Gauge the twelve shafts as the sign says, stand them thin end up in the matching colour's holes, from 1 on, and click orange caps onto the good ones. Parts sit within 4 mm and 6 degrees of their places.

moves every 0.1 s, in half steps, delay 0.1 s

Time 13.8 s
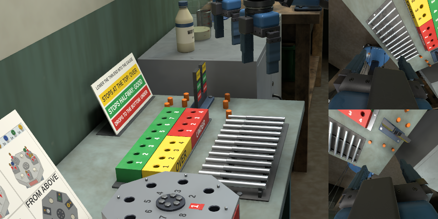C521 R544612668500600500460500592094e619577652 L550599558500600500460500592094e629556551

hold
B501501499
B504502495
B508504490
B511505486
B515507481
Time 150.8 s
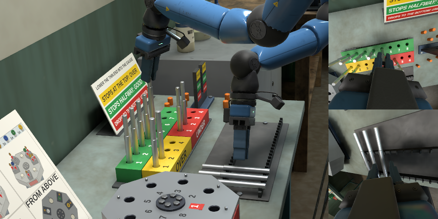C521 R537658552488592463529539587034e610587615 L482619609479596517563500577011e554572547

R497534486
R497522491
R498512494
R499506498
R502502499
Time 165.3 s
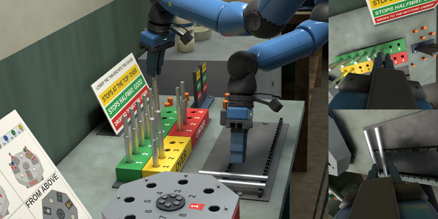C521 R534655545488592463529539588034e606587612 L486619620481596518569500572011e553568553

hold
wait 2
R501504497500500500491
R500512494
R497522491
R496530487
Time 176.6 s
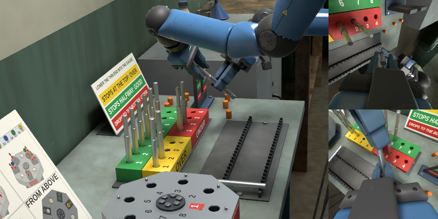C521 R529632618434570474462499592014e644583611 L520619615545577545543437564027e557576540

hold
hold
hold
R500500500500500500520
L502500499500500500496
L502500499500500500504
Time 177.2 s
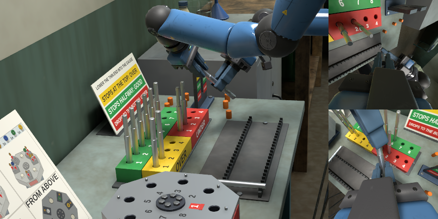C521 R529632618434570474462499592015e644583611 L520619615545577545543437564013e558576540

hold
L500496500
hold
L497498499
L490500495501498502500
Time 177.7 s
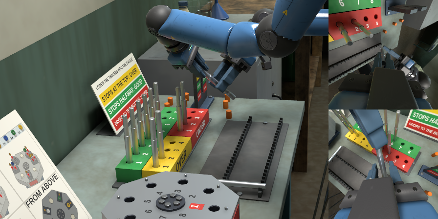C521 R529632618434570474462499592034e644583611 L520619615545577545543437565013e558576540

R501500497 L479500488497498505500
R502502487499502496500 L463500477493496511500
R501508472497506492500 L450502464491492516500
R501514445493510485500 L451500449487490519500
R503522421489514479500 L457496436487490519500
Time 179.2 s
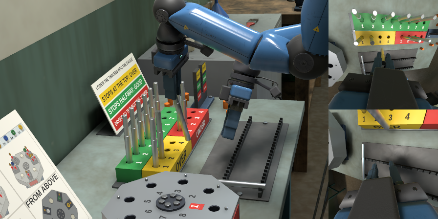C521 R531649560470591471507533594034e614588617 L497617565492597522546484587013e572585522

R504524404486516471500 L483502424487490519500
R504522412487516473500 L482502432489492518500
R504516435489512480500 L488500451492494513500
R502510461494506489500 L492498471494496508500
R501504483496502495500 L498500488
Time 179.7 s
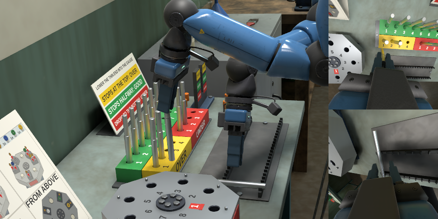C521 R532655538487592464528538588034e601586607 L492618547476596512541499591013e579586518

hold
L501498502
hold
hold
hold
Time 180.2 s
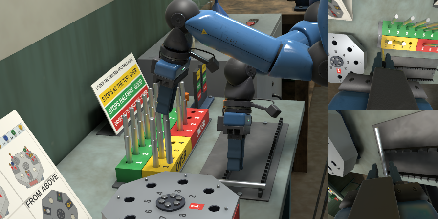C521 R532655537488592463529539587034e601585607 L492618546476596511541500591013e579586518

R499504498500502500491
R501510496
R499522492
R496530489
R496534487
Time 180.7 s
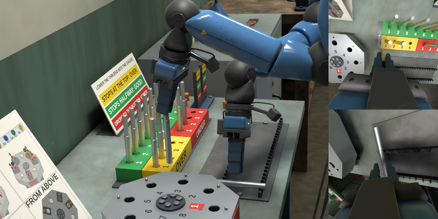C521 R531659535487592463530539587025e599585605 L492618546476596511541500591013e579586518

R496532487
R499524490
R500512494
R501506497
hold
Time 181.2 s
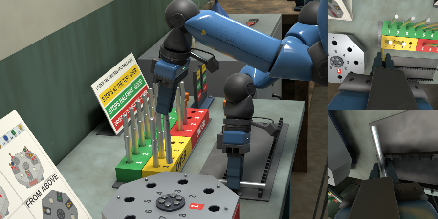C521 R530665533487592463530539587025e596584602 L492618546476596511541500591013e579586518

hold
R500498500500500500475
hold
hold
hold
hold
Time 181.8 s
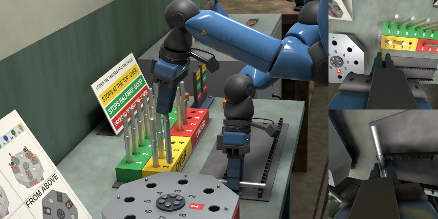C521 R530665532487592463530539587014e596584602 L492618546476596511541500591013e579586518

hold
R501498502
R501488502
R501476504
R504464520502500499500 L503498503
R506456542504500499500 L506496513
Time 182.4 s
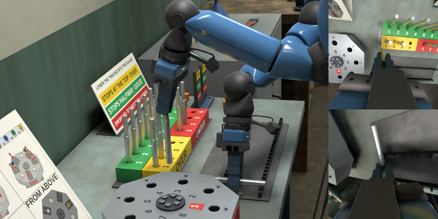C521 R531662533488592463530539587014e598584604 L492618546476596511541500591013e579586518

R509460571506500498500 L511496539500504500500
R513470595508500497500 L513498565500506500500
R513474607508500497500 L508500588500508500500
R514474609508500497500 L500502599500508500500
R514476609509500497500 L487502593500508500500
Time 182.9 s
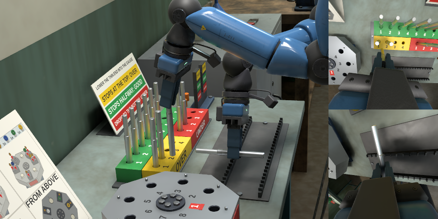C521 R533653556490594469530533589014e610587615 L494618562476596512545500589013e575585523

R513478607509500497500 L480502578500506500500
R513476607509500497500 L485500549502504499500
R515476607510500499500 L492498522
R515476609510500499500 L499496504501502502500
R515476609509500497500 L502496499
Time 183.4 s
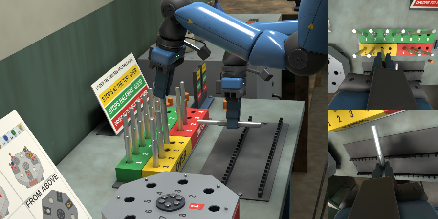C521 R537646586492597476531525592014e620588620 L490619577477596513549500587013e570583528

R514474609511500496500 L502498499500500500500
R514476609511500496500
R512476610509500497500
R512476610509500497500
R514476609509500497500
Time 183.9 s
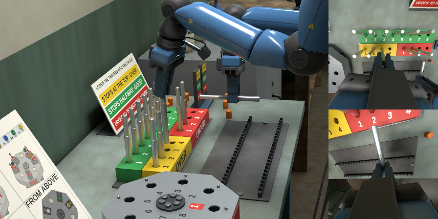C521 R541639616495599484532517593014e623587618 L491619577477596513549500587013e570583528

R514476609509500497500
R514474611511500496500
R512474612511500496500
R505478610510500499500
R496484607510500499500
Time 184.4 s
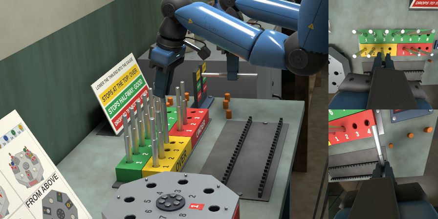C521 R545633645498600492532508594014e617588618 L491619577477596513549500587013e570583528

R484492602509500497500
R472500592509500497500
R472502568508500497500
R479502543506500498500
R488500521
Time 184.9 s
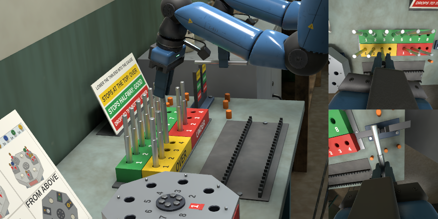C521 R540632668500600499532501595014e605587626 L490619577477596513549500587013e570583528

hold
hold
R500498500
hold
hold
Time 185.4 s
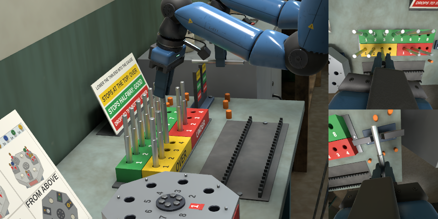C521 R539632670500600500532500595014e605586627 L491619577477596513549500587013e570583528

hold
hold
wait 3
L502496499
hold
hold
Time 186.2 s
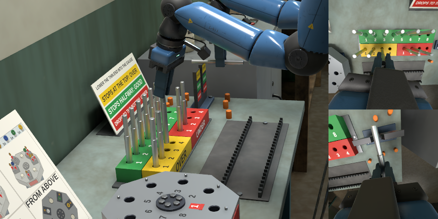C521 R538632670500600500532500595014e605586627 L491619577477596513549500587013e570583528

hold
R502504499 L501502497
R502512499 L501508497
R502524499 L502516499
R500534500 L502522499
R500536500 L502524499
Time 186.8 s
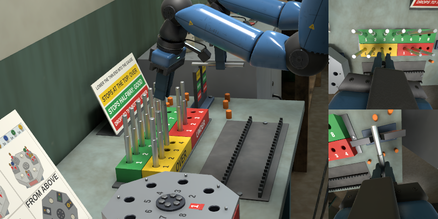C521 R539637670500600500532500595014e605587626 L491622577477596513549500587013e571584528

R500532500 L502526499
R502532499 L500528500
R502534499 L502532499
R500532500 L502532499
R500528500 L502528499
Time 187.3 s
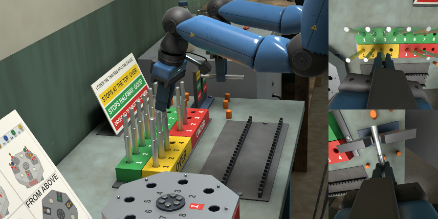C521 R539647670500600500532500595014e605587626 L491630577477596513549500587013e572584527

R500518500 L500516500
R500510500 L500508500
hold
hold
L500498500
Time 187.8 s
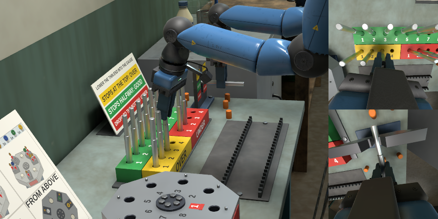C521 R538650670499600501532500595014e606587626 L491634576477596513549500587013e572584527

hold
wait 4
L498498501
hold
hold
hold
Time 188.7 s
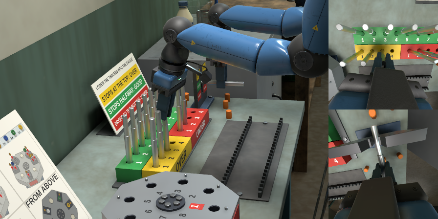C521 R538650670499600501532500595014e606587626 L491634576477596513549500587013e572584527

R502490499 L501500502500500500515
R502474499
R500450500
R501432497501498502500 L500498500
R502434487499496504500 L501488497
R504446473498494507500 L502474499
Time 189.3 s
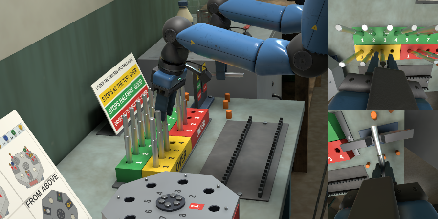C521 R539639670499600500531500595014e606587625 L491634577477596513549500587028e572584527

R504464456501488515500 L503454503501502497500
R502478444501480523500 L508440510503502495500
R505486439498476526500 L516448524508504487500
R504488437499476528500 L526466540511506477500
R500490437499478530500 L530478551516508472500
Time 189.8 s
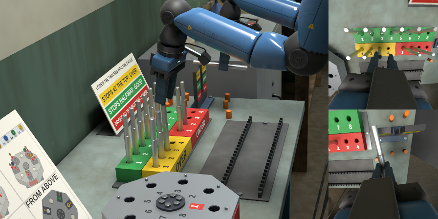C521 R540632656481598498515505599014e621588616 L493621581484597518551492586028e567582530

R496494438499476528500 L536482556517510469500
R490496438499476528500 L536484556517510469500
R483498438499476528500 L534482556519510468500
R480500439499476528500 L536482556519510468500
R478502440499476530500 L536482556517508469500
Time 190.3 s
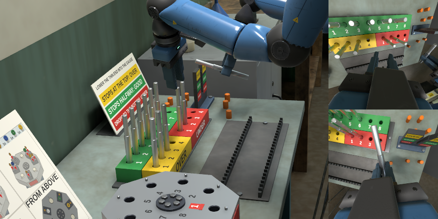C521 R537631639457590491491506599014e635585610 L502617596515593533552464578028e559578535

R478502440498476530500 L536480556517508469500
R478502440497476528500 L535480554517510469500
R478502442498476526500 L528482545516508473500
R480502446500478525500 L523486537514506478500
R486502458500484519500 L514492523508504487500
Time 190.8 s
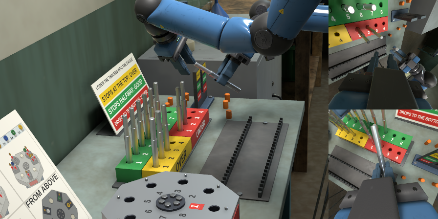C521 R530631621437574477466500594014e643583610 L512611611543578545544438565028e553574540

R492500475500492513500 L507496508
R496500489500496506500 L503498501
hold
hold
R500498500
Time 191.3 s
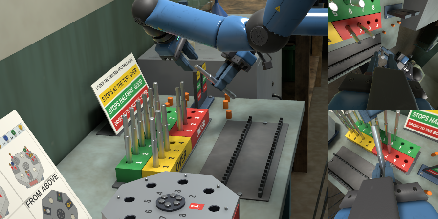C521 R529632618434571474462498593014e644583611 L513611612545577545543437564028e552573541

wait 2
L504502501
L509508503
L517516507502500499500
L522524509
L527526510
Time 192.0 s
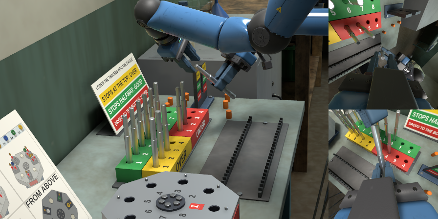C521 R529632618434571474462498593014e644583611 L516614613545576546543436564028e555575541

L527526510499500498500
L520518508
L510510505
L504504501
hold
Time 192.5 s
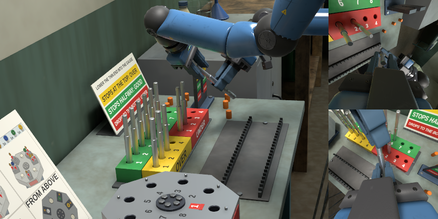C521 R529632618434571474462498593014e644583611 L520619615546576546542436564028e557576540

hold
L500500500500500500481
hold
hold
hold
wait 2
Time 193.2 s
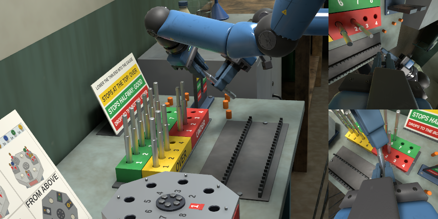C521 R529632618434571474462498593014e644583611 L520619615546576546542436564011e557576540

R500500500498500501524 L502498499500500500496
hold
R500498500500500500500
hold
hold
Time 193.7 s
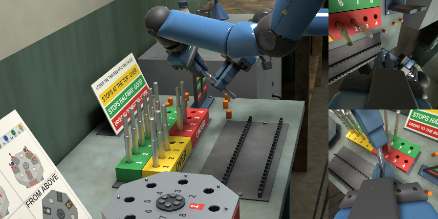C521 R529632618434570474462499592025e644583611 L520619615546576546542436564011e557576540

hold
L497498499501500502500
L488498496499500504500
R501502502 L478500492497502509500
R503504509499506498500 L465500495494502519500
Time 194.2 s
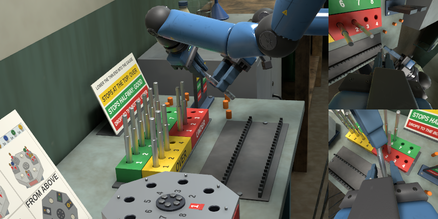C521 R529632618434571474462499592038e644583611 L519619615544578545544438564011e557576541

R505508521498512494500 L454502503490502527500
R508514537497520491500 L460502530489504531500
R510518554496528487500 L469502559487504532500
R513522563495534485500 L471500577488504534500
R516524566497536484500 L468496580488504534500
